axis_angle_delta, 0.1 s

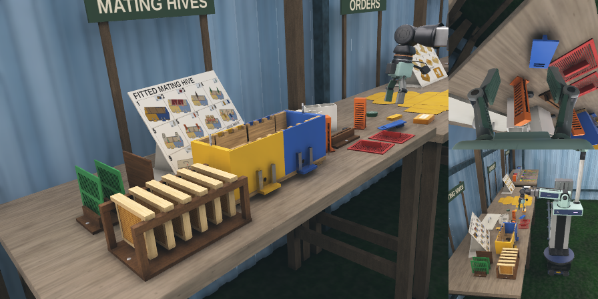R 76 -528 95, 22 -7 -97, 59 80 8, 68. Camera 1417 84 408, -61 -73 -31, -74 66 -10

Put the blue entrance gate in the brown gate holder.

position: 1.8 3.5 -2.4; rotation: 0.10 -0.40 -0.91 3.8
